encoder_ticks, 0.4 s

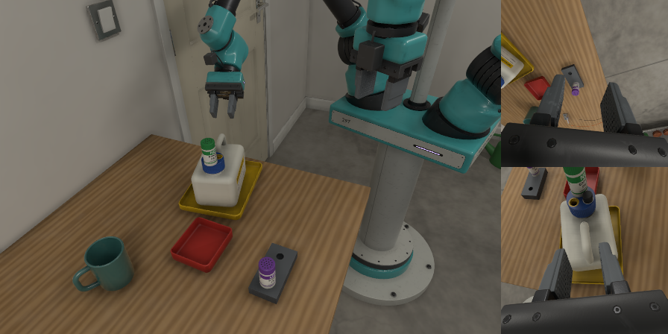R joints 9 25 107 69 21 -114, 625 -269 191, 66 46 -60, 58 -82 1, 36. L joints -25 27 91 -19 71 -160, 599 123 346, 0 0 -100, 22 98 0, 46. Camera 1104 337 606, -54 -57 -62, -70 71 -6
2155,2332,3267,2836,2283,755,36,1767,2359,3086,1828,2858,228,46

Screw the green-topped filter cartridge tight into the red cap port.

2152,2307,3278,2797,2287,799,36,1766,2359,3087,1827,2858,229,46
